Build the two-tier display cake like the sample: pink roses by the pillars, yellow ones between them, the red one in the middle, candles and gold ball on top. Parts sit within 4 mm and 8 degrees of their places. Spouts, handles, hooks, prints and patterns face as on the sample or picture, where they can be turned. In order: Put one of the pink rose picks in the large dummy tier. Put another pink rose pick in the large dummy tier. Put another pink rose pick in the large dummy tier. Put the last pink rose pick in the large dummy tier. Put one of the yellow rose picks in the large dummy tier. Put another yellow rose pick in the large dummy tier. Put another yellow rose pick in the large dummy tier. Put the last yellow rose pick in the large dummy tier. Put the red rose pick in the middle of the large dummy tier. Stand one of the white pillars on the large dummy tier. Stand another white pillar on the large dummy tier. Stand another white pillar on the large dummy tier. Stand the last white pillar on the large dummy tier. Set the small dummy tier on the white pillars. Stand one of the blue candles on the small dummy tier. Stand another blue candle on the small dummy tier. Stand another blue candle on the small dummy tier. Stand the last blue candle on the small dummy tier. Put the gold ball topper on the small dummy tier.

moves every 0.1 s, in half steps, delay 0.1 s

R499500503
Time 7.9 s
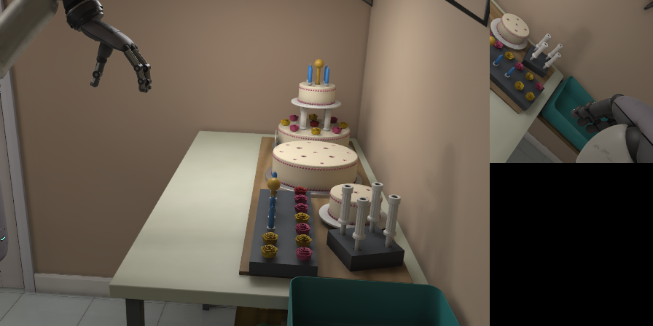C519 R444542477500600500598500482081t513490603i518589604m503590605r489590602e377555459

hold
Re499496491
Re496492483
Re494486475
R500500500e492482469
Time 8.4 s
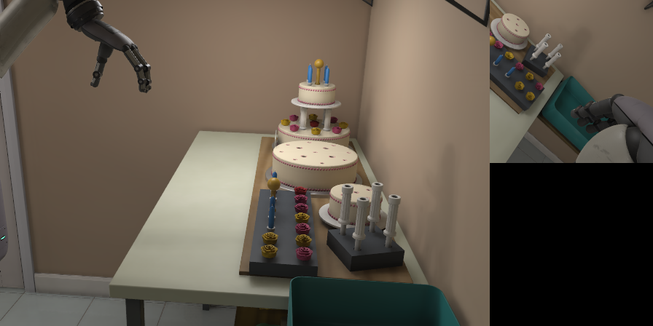C519 R444542478500600500598500482081t513490603i518589604m503590605r489590602e377554457

Re492480465
Re491476460
Re492472458
Re493470455
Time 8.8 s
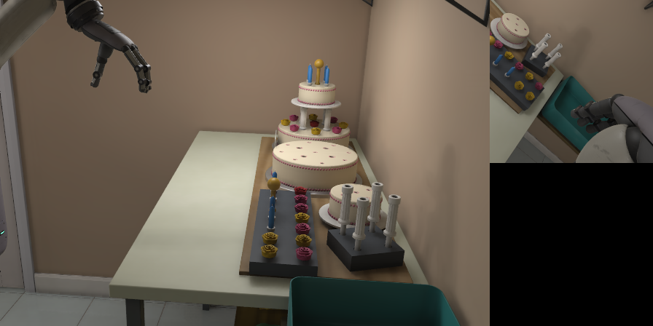C519 R444542477500600500598500482081t513490603i518589604m503590605r489590602e376550451

Re493468455
Re494466457
Re492464458
Re493462459
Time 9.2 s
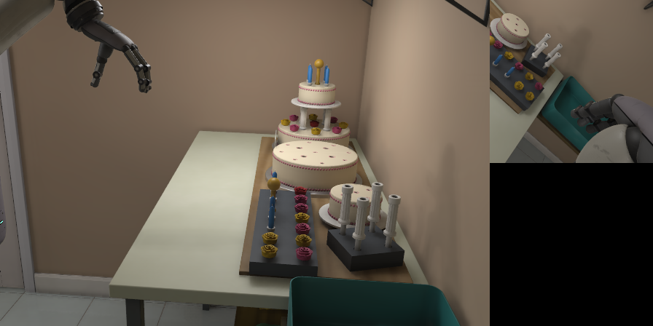C519 R444542477500600500598500482081t513490603i518589604m503590605r489590602e374544444

Re493460459
R499502503e494458461
Re495458463
Re496458464
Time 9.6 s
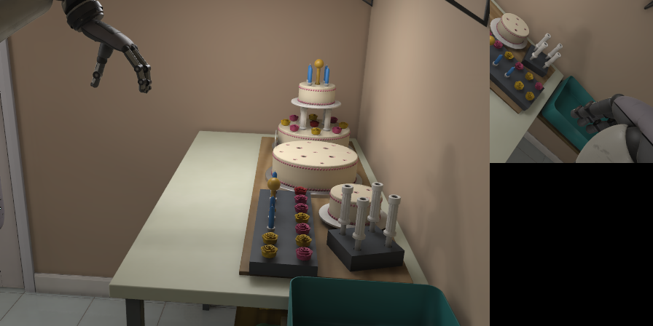C519 R444542477500600500598500482081t513490603i518589604m503590605r489590602e373538438

Re496458467
Re497458469
Re496458472
Re497458473
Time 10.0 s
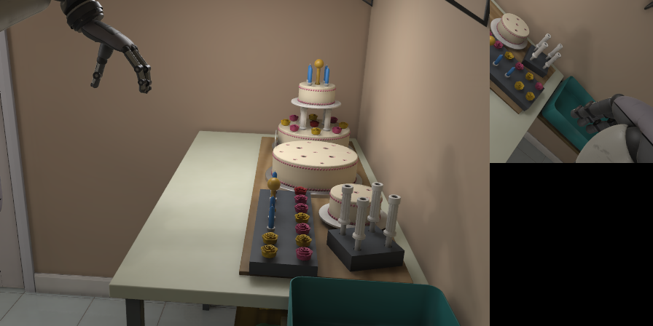C519 R444542477500600500598500482081t513490603i518589604m503590605r489590602e373531432

Re498458475
Re499458477
Re500458478
Re500458478
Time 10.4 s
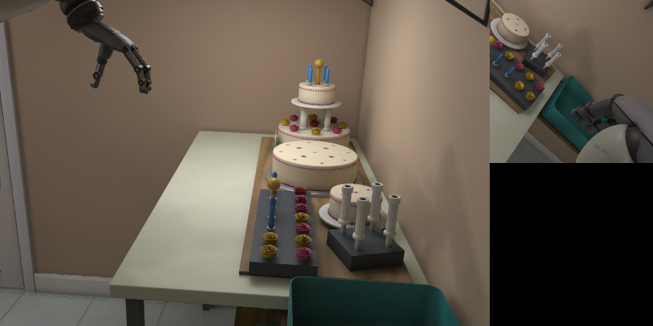C519 R444542477500600500598500482081t513490603i518589604m503590605r489590602e372524429

R499498503e502458480
Re502458480
Re501458483
Re502458485
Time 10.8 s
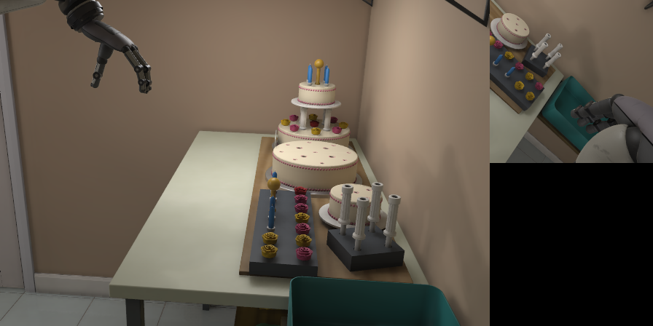C519 R444542477500600500598500482081t513490603i518589604m503590605r489590602e373517425

Re502460485
Re503464486
Re502470489
Re502474492
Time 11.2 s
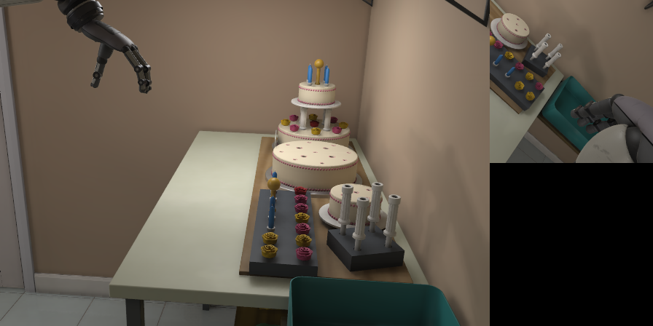C519 R444542477500600500598500482081t513490603i518589604m503590605r489590602e373511423

Re501478494
R499496503
Re501486497
hold
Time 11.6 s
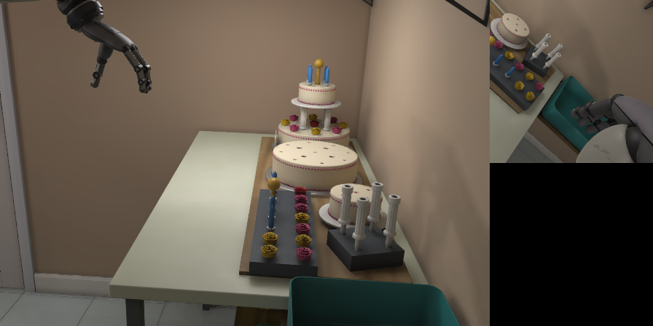C519 R444542477500600500598500482081t513490603i518589604m503590605r489590602e373508423

hold
hold
hold
hold
B502501504
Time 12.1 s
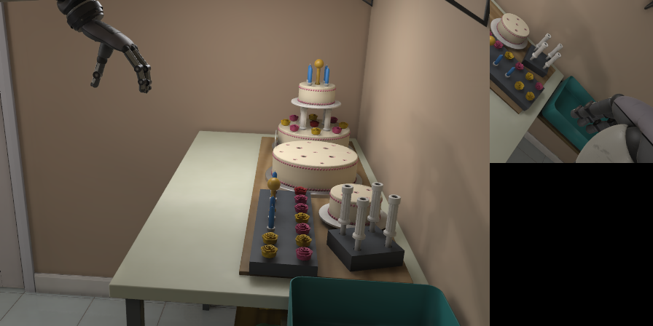C519 R444542477500600500598500482081t513490603i518589604m503590605r489590602e373507422

B505502512
B509503521
B513505530
B517506538
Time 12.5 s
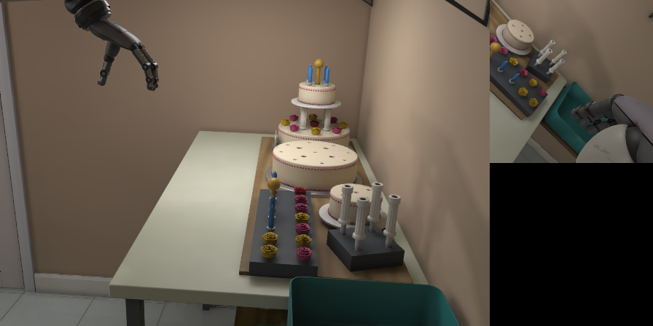C519 R449542484500600500599500488081t513490603i518589604m503590605r489590602e382507426

R502500503 B521508546
B524509553
B526511559
B528512565
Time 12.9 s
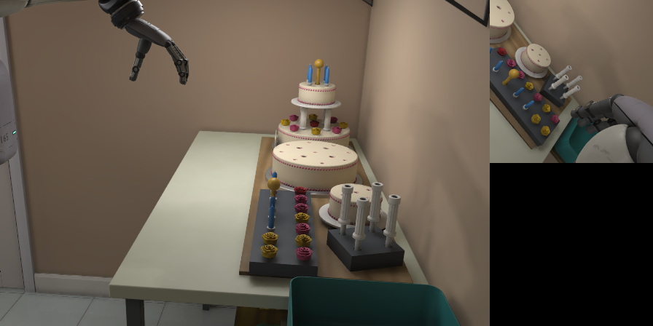C519 R461542504500600500600500503081t513490603i518589604m503590605r489590602e404507436

B531513570
B533514575
B534515579
B535515581
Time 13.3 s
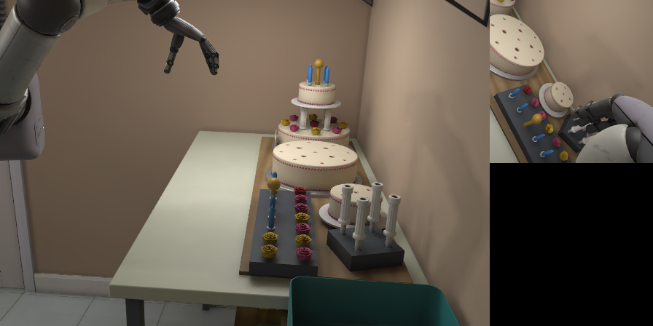C519 R473542536500600500597500525081t513490603i518589604m503590605r489590602e432507457

B536515583
B536516584
B536516584
B536515583
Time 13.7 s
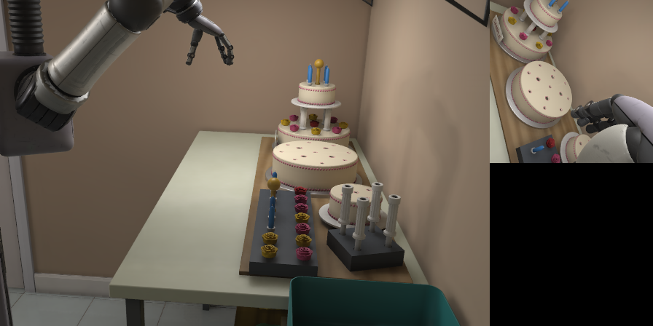C519 R478542575500600500588500548081t513490603i518589604m503590605r489590602e457507488

B535515581
B533515577
B532514573
B530512569
